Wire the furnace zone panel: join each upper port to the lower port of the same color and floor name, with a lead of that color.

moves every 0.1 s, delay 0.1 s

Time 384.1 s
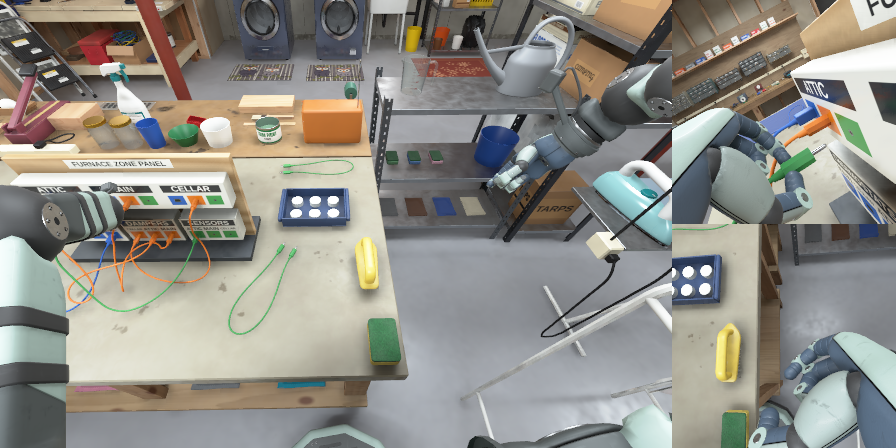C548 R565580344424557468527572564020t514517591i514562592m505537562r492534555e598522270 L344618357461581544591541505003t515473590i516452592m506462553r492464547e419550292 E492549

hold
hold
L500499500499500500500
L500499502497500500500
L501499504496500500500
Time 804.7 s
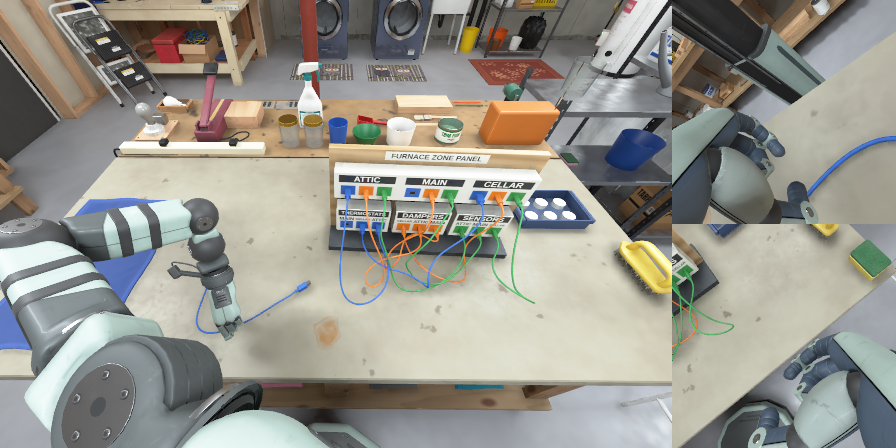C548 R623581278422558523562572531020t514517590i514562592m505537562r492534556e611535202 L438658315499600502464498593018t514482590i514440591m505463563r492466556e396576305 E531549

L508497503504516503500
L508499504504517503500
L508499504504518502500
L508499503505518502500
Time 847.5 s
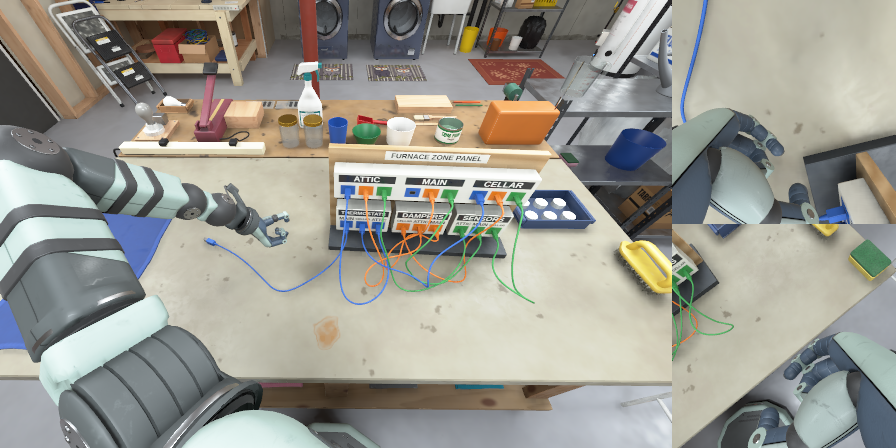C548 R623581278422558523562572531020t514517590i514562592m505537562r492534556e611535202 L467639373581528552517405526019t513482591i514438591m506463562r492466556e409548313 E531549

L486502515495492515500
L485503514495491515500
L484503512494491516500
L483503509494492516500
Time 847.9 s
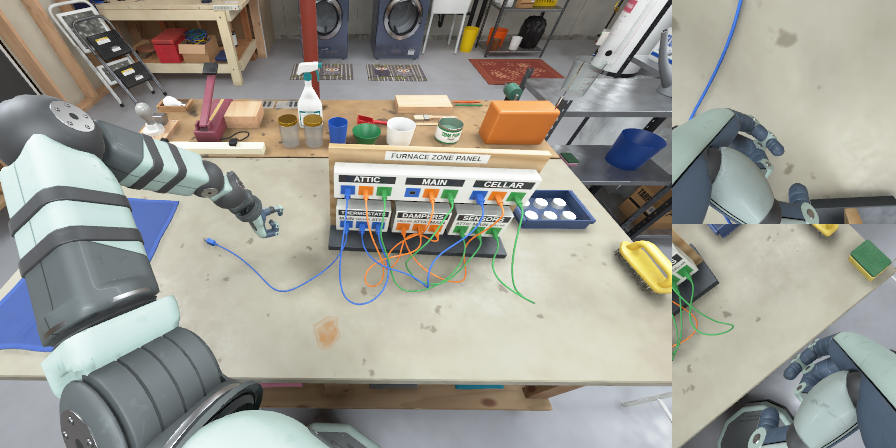C548 R623581278422558523562572531020t514517590i514562592m505537562r492534556e611535201 L459642380564551558534414538019t513483591i514438591m506463562r492466556e419542318 E531549

L481503507494492515500
L480503506494491515500
L479503505494491515500
L480504504494492515500
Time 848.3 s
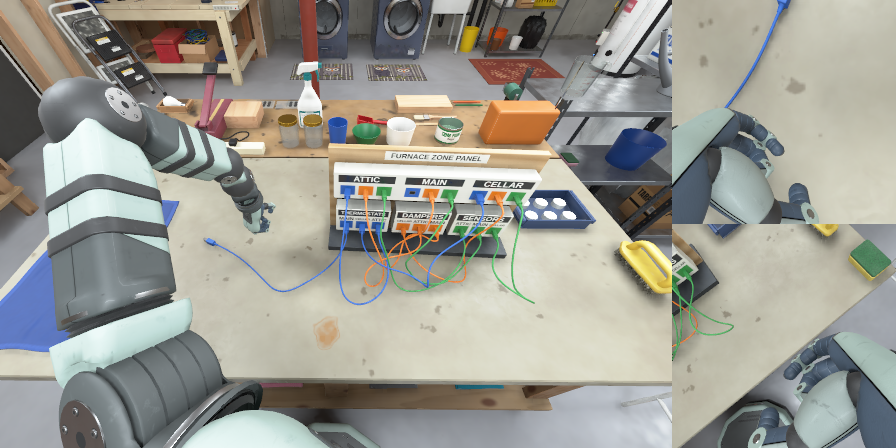C548 R623581278422558523562572531020t514517590i514562592m505537562r492534556e611535201 L450644383542569559547428551019t513483591i514438591m506463562r492466556e431539323 E531549

L479504504494492516500
L479504504494492516500
L480504504494492515500
L479504503494491515500
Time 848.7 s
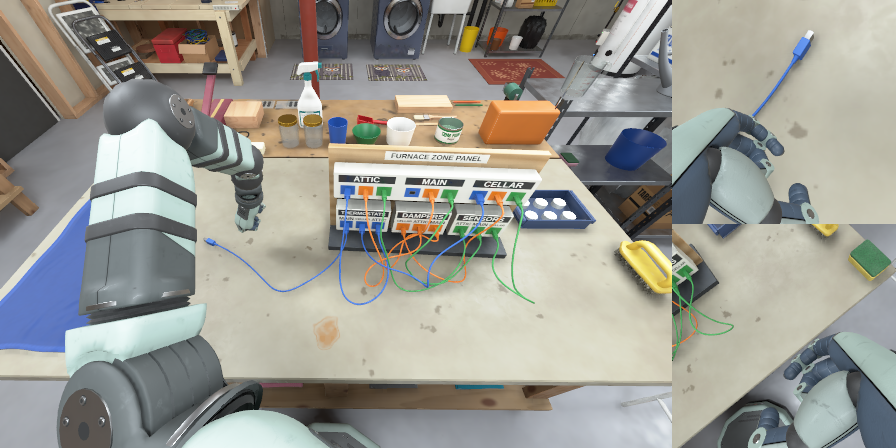C548 R623581278422558523562572531020t514517590i514562592m505537562r492534556e611535201 L441647385518582555555446564019t513483591i514438591m506463562r492466556e443542328 E531549

L477504502494491515500
L476504500494492515500
L475505497494492516500
L474505495494492516500
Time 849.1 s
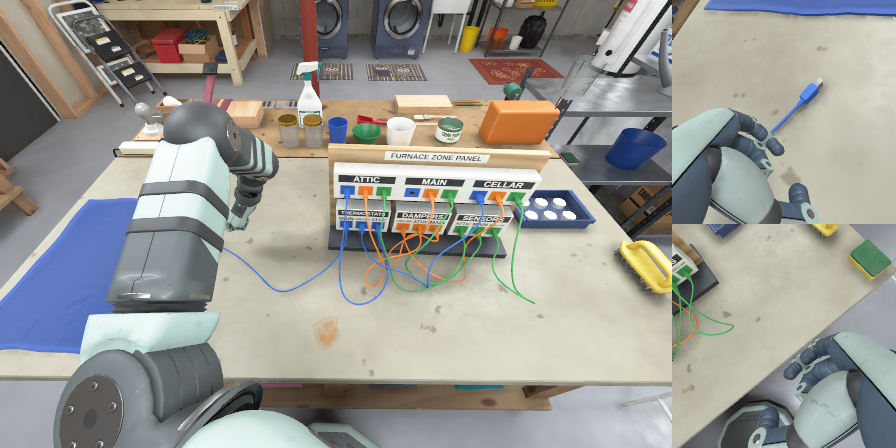C548 R623581278422558523562572531020t514517590i514562592m505537562r492534556e611535201 L430649386491588547556465575019t513483591i514438591m506463562r492466556e454550332 E531549

L472505494494492515500
L472505493494492515500
L472506492495492515500
L475509493495492513500
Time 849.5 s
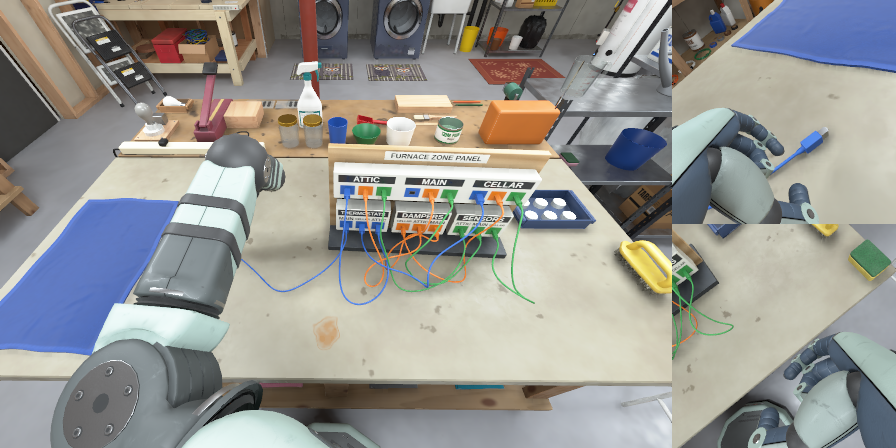C548 R623581278422558523562572531020t514517590i514562592m505537562r492534556e611535201 L417652383465587536552486585019t513483591i514438591m506463562r492466556e462563335 E531549

L479512495496494511500
L486515496497496508500
L491516496498497505500
L495513498
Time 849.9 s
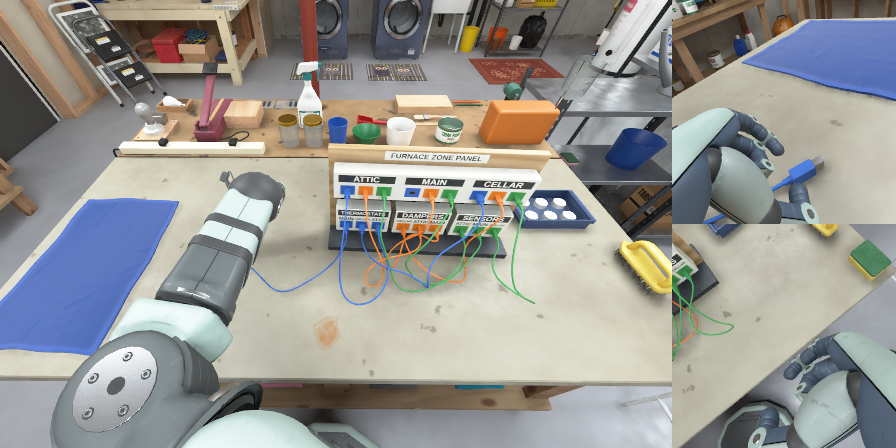C548 R623581278422558523562572531020t514517590i514562592m505537562r492534556e611535201 L409657380450582527545499589019t513483591i514438591m506463562r492466556e464580335 E531549

L498509499500500501500
L499504498
hold
hold
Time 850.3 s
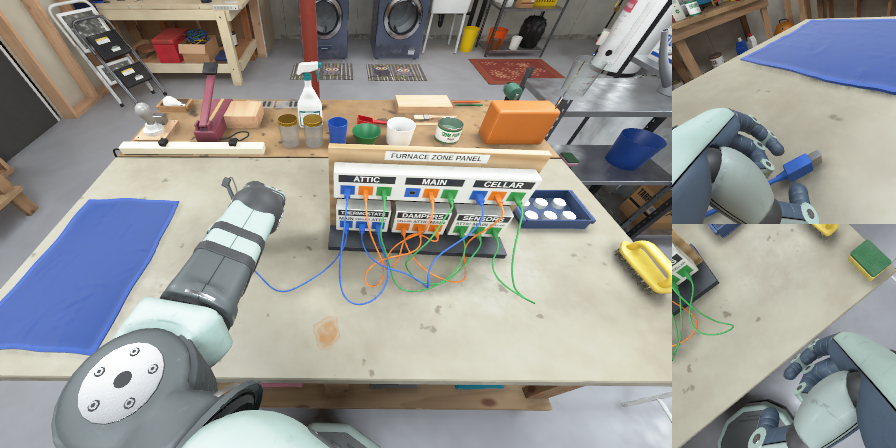C548 R623581278422558523562572531020t514517590i514562592m505537562r492534556e611535201 L408661380448582526545500589019t513483591i514438591m506463562r492466556e463587334 E531549

hold
Lt500498500i500502500
L499500498t500498499r500500499
L498501498t501495499i501505499m500500499r500500498
L498502497500499500500t500500499i500501500m500500501r500500499
L498503496500498500500t500497499i500503499m499500500
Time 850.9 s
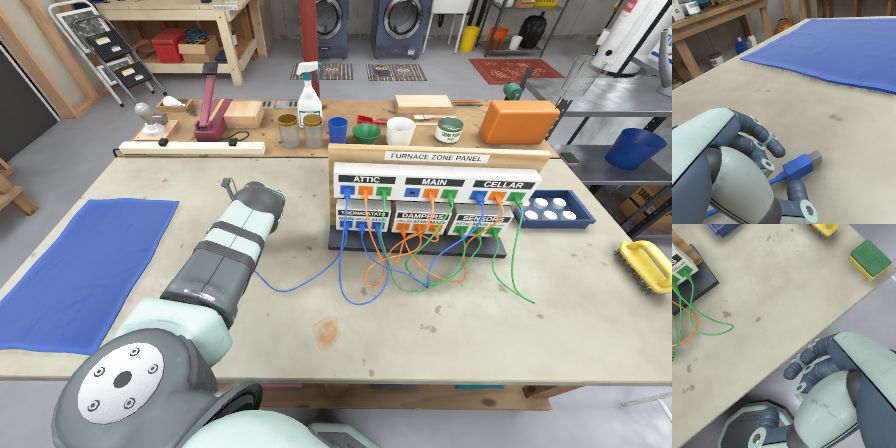C548 R623581278421558523562572531020t514517590i514562592m505537562r492534556e611535201 L407661380448582526545500590014t514479590i514442591m506463561r492466555e463587334 E531549

L497503496t500501501i500499501m500500501r500500501
L497503496500499499500t500501501
L497503496500498499500
L497503496
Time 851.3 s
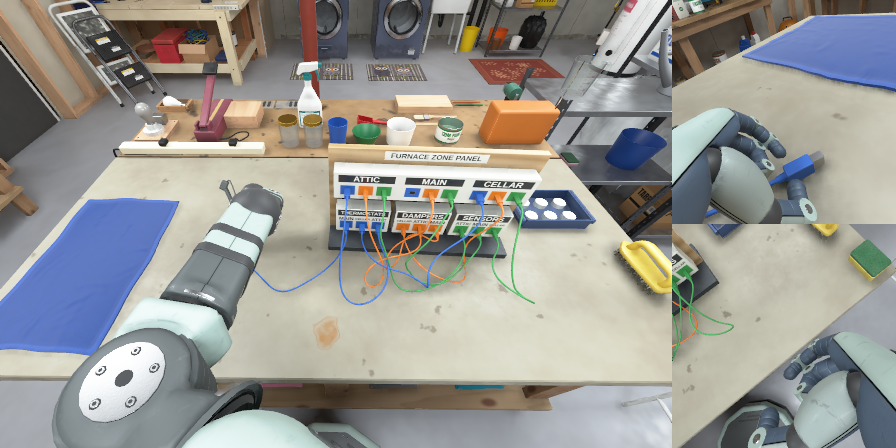C548 R623581278421558523562572531020t514517590i514562592m505537562r492534556e611535201 L406663379448582525542500591015t514480591i514442592m506464562r492466555e462589334 E531549

L497503496500499500500
L498503495500499500500
L498503496500499500500
L498503496500499500500
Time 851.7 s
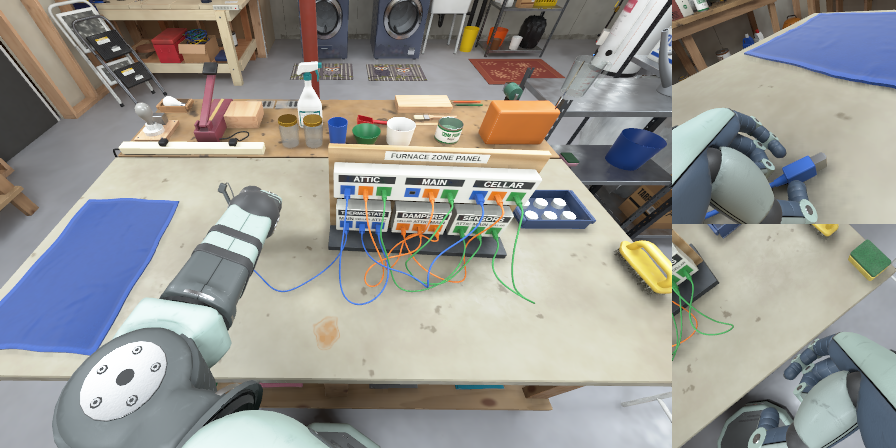C548 R623581278422558523562572531020t514517590i514562592m505537562r492534556e611535201 L406665378448582523541500591015t514480591i514441592m506463562r492466555e461590334 E531549

L498504497500499500500
L499504498
L499504499
L499504498
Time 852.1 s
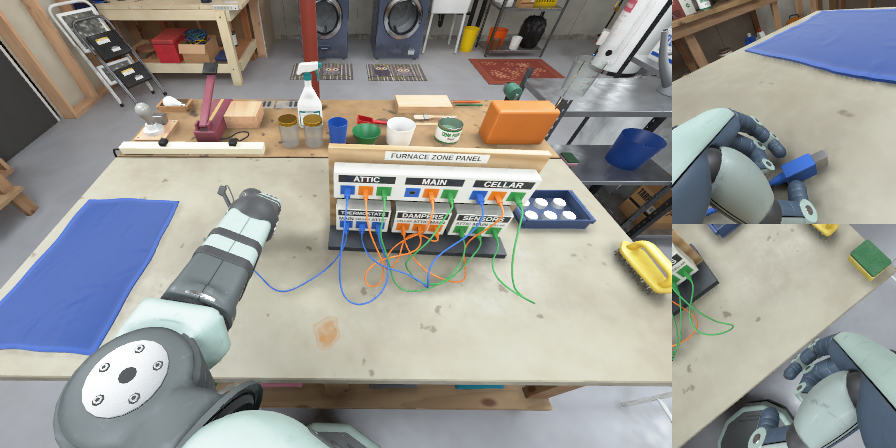C548 R623581278422558523562572531020t514517590i514562592m505537562r492534556e611535201 L405667377447582523540500592015t514480591i514441592m506463562r492466555e461592333 E531549

L499503498
L500502499
L500501499
hold
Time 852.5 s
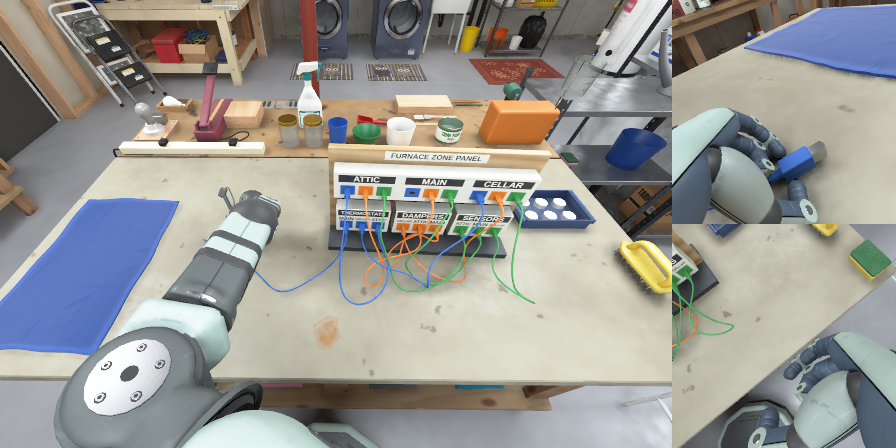C548 R623581278421558523562572531020t514517590i514562592m505537562r492534556e611535201 L405668377447582523539500592015t514480591i514441592m506463562r492466555e460594333 E531549

hold
Lt500498500i500502500
Lt500495500i500505500
Li500505500
Lt500496500i500505500
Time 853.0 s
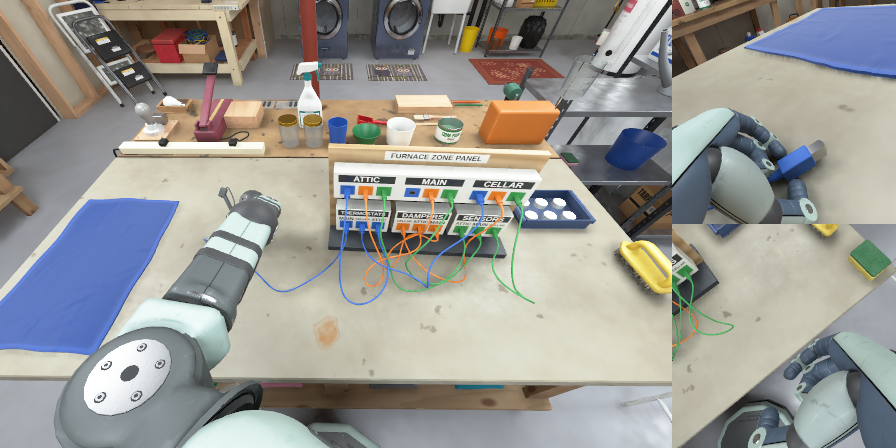C548 R623581278421558523562572531020t514517590i514562592m505537562r492534556e611535201 L405668377447582523540500592013t514479591i514443592m506463562r492466555e460594333 E531549

Li501505500
Lt500498500i501505500
Lt500498500i501505500
Lt500497500i500505500
